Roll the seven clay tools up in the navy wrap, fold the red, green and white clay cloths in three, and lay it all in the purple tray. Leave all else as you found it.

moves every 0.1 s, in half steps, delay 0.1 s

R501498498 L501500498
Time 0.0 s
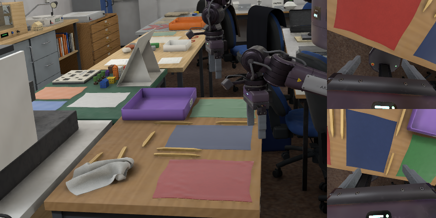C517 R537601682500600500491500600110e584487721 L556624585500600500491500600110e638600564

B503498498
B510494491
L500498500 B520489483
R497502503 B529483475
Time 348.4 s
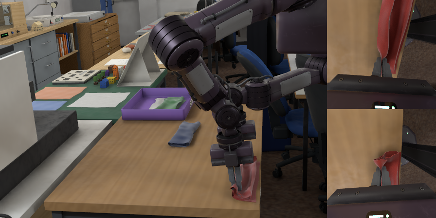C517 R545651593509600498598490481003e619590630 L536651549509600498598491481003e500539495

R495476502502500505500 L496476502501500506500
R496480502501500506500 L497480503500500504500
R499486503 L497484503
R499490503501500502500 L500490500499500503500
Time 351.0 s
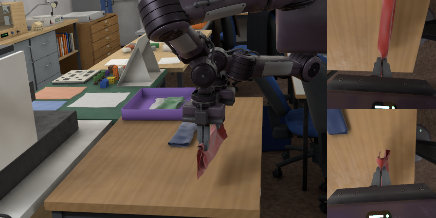C517 R526625607494600501595506470003e606589643 L513625565494600501595506470003e494525502

R473474534502506505500 L463474536501506506500
R473474534500506504500 L464476533500506504500
R477478527500506504500 L470478531502506504500
R483482521500506504500 L475480524502506504500
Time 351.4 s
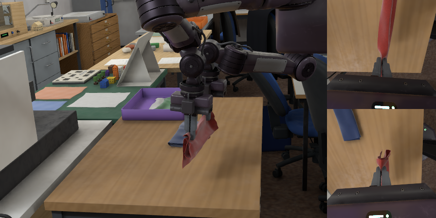C517 R521621614491600501594509466003e604588644 L505620572491600502594509466003e493521506

R490488513 L487488515
R496494506501502502500 L494494507
R501498502 L499496503501500502500
hold
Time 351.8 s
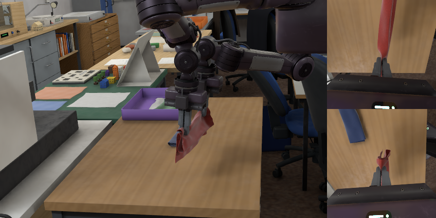C517 R518619616490599502593510464003e602588644 L502618575490599503593510464003e492520508

hold
hold
hold
hold
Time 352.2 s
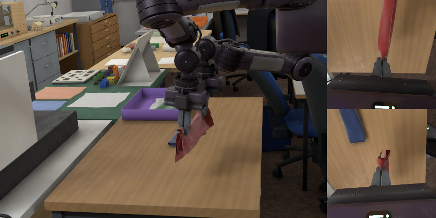C517 R518619616490599502593510464003e602588644 L502618575490599503593511464003e492520508

hold
B501499500
B502495499
B505488498
B509480497
B512473496
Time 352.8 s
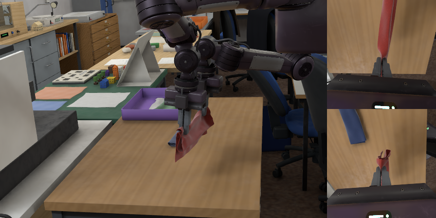C517 R518618619490599503593511464003e603588650 L502618578490599503593511464003e492520514

B515466495
B517460495
B519455494
B521451493
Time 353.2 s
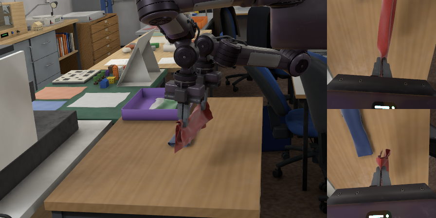C517 R519619639490599502592510462003e604588668 L502618598490599503592511463003e491520535

B524446492
B525443492
B526440491
B527438491
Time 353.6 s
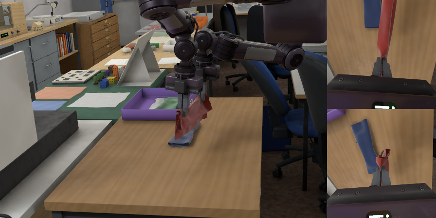C517 R521619667490599503591510460003e607588696 L503618627490599503591511461003e491520565

B528436491
B528436491
B527436491
B527438491
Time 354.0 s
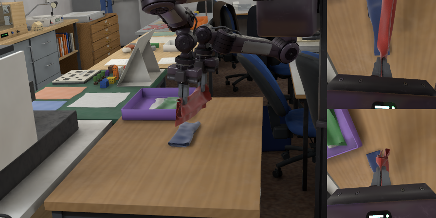C517 R524619701490599503590510457003e611588727 L505618660490599503590511458003e491520599

B526440491
B525443491
B523446492
B522451493
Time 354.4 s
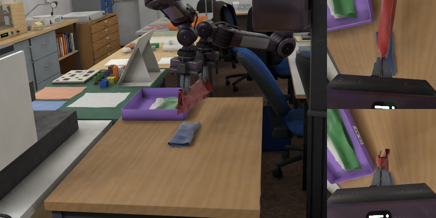C517 R528619732490599503589510455003e615588754 L508618692490599504589511456003e492520630

B519456494
B517461495
B514467495
B512474496
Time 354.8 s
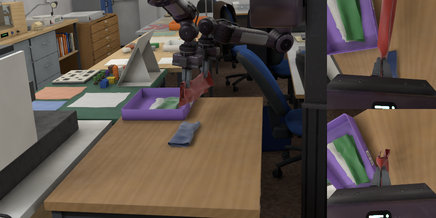C517 R531619754490599503588510453003e618588773 L511618715490599504588511454003e493520651

B509481497
B505488499
hold
hold
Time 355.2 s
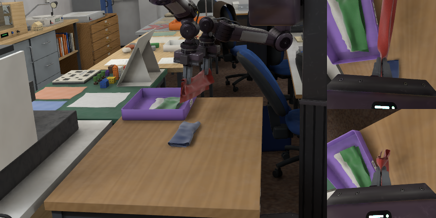C517 R533619763490599503588510453003e619588780 L512618724490599504588511453003e494520658

hold
hold
hold
L502500503
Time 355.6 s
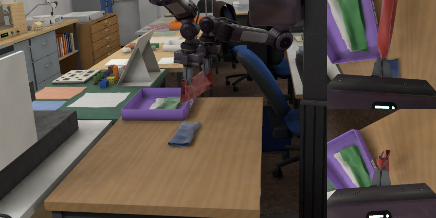C517 R533619761490599503588511453003e619588779 L511618722490599504588511453003e494520657

hold
hold
hold
hold
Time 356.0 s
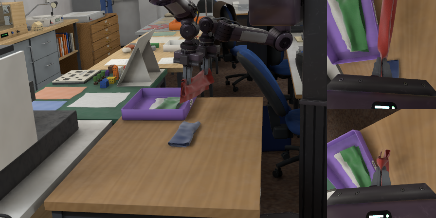C517 R533619762490599503588510453003e619588780 L511618723490599504588511453003e494520658

hold
hold
hold
hold
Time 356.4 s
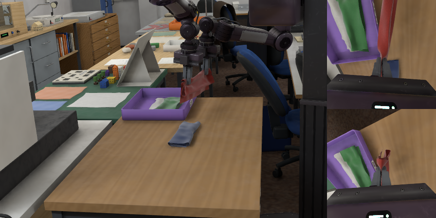C517 R533619762490599503588510453003e619588780 L511618723490599504588511453003e494520657

Re505504485
Re511508472
Re515508466
Re512508465
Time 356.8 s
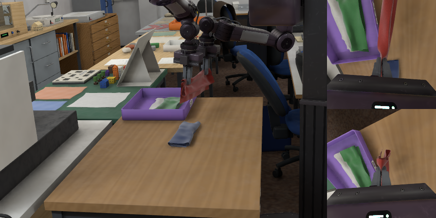C517 R533619762490599503588510453003e622589775 L511618723490599504588511453003e494520657

Re510506466
Re508504467
Re506504466
R501500502 L501500502
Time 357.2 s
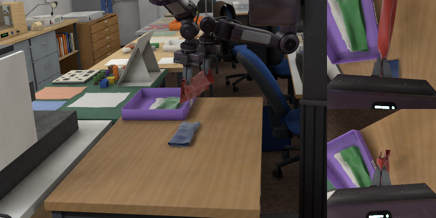C517 R533619762490599503588510453003e624590768 L511618723490599504588511453003e494520658

R496500505500498500500e494502482 L500500504500498500500
R488502512500494500500 L497502511500494500500
R480504521500492500500 L493504516500492500500
R472506528501490502500 L491506520500490500500
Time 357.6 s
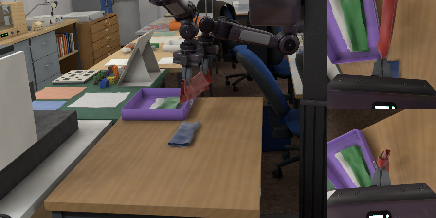C517 R530619764490599503589510456003e622590765 L510619725490599504590510457003e493520660

R469508530501488502500 L488508523500488500500
R467508531500486500500 L489508525500488500500
R467506531500486500500 L488508523501486502500
R467506531503486501500 L487508524501486502500
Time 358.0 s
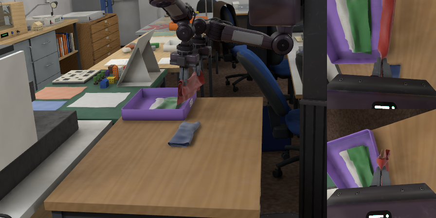C517 R522621771490599502593510466003e615590763 L507621730490599502593510466003e494522664

R469508530503488501500 L487508524503488501500
R472510531501488502500 L490510522502488499500
R475514524500490500500 L492514518500488500500
R484522516500492500500 L494522513
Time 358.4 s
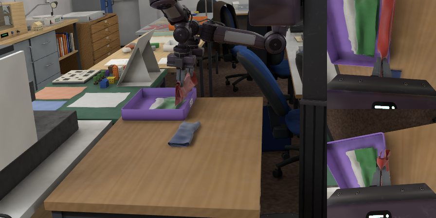C517 R515624778490600502596510474003e609589764 L504624735490599502596510475003e494524669

R492528510 L495530508500498500500
R497534502500498500500 L498534501
R498536501 L499534498500498500500
R494532501501500497500 L496532500501498497500
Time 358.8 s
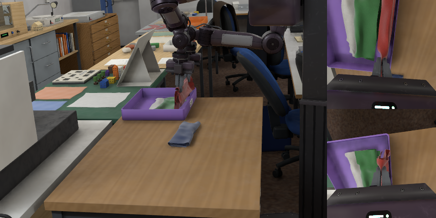C517 R513632779491600502597510476003e608588763 L503632736490600502597510476003e495529671

R489528502 L490528503e504510514
R481520504 L481522504
R477516504499500498500 L475514505499500498500
R473510505 L473510505
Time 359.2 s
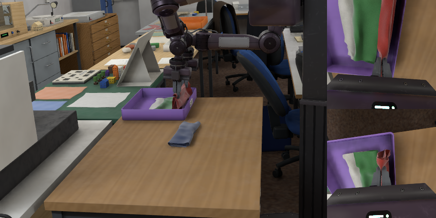C517 R510637780492600502597508476003e605588764 L499637736492600502597508476003e495530672

R471508506499500498500 L471510506501500497500
R474508506499500498500 L471510506501500497500
R474510506501500497500 L473510505500500496500
R475512505501500497500 L475510505
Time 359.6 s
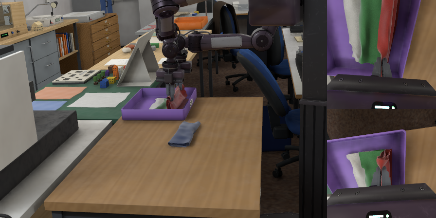C517 R502640781495600501597505476003e595584765 L492640738495600501597505476003e496531674

R477512504498500497500 L476512507499500498500
R477512504498500497500 L479512503498500497500
R479512503 L480512502
R483514503501500497500 L483514503501500497500
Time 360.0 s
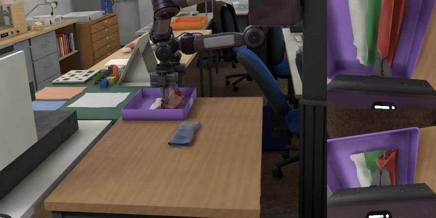C517 R497643782498600500597502476003e589581766 L487642739498600500597502476003e496533676

R489514504 L488516503
R490512503499500498500 L489514502499500498500
R494512501 L492512502
R497508502 L497508502
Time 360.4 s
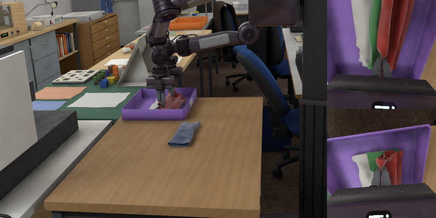C517 R493646783500600500597500476003e583577767 L483646740499600500597501476003e498535679

R501504502 L500504500500498500500
hold
hold
L502498499500500500500
R503500501
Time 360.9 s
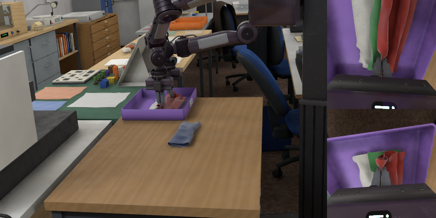C517 R493647783499600500597501476003e582577767 L483647740500600500597500476003e498536680

hold
hold
hold
hold
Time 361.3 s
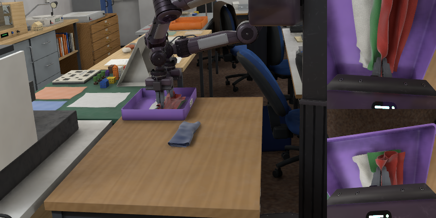C517 R493647783499600500597501476003e582576767 L483647740500600500597500476003e498536680

hold
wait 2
R502498499 L500498500
R498500501 L498500501
R497500502500498500515 L497500502501500502514
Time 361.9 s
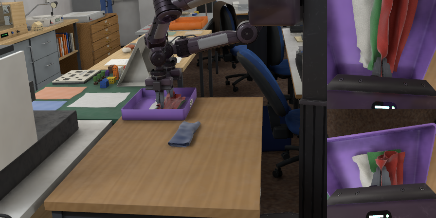C517 R493648783499600500597501476003e581576767 L482647740500600500597500476003e498536680

R494500501501498502506 L494500501501500502505
R492500502501500502512 L491500501499500503512
R492498502499500503500 L489500502
R492496502500500504505 L492498502501500502509
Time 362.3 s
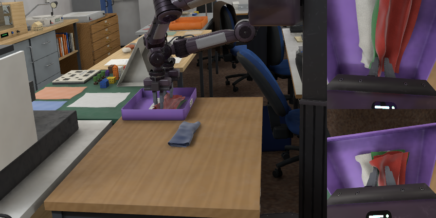C517 R490648783498600500597502476013e579574768 L480648740498600500597502476006e498536681

R494496501 L492496502502500503500
R494496501501500502508 L491496501500500504514
R492498502499500503500 L491496501
R492496502500500504509 L492496502501500502508
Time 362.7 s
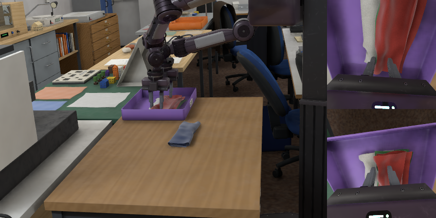C517 R488648784496600500597504476031e578573768 L478647741496600501597504476031e498536681

R492496502 L492496502502500503500
R494496501501500502507 L492496502500500504507
R494492501 L494494501
R496488500499500503500 L497488502
